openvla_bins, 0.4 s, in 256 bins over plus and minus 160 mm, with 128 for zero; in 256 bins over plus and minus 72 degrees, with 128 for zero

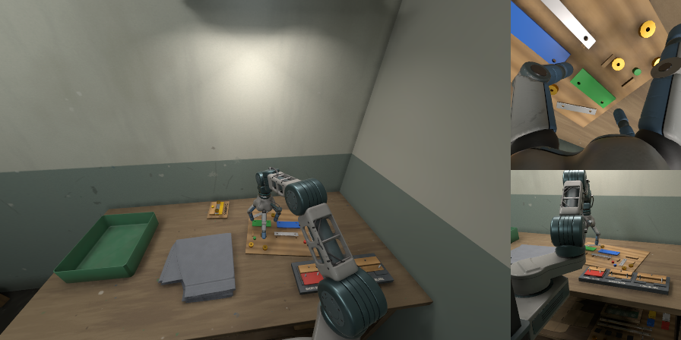R 45 261 910, 0 86 52, -100 -2 4, 103, tips 0 -61 158, 124 0 138, 0 61 158, -124 0 138. Base. Camera 772, 0 -85 -52

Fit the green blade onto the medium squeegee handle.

121 127 140 128 128 128 164 128 128 128 128 128 128 128 128 128 128 128 128 128 128 128
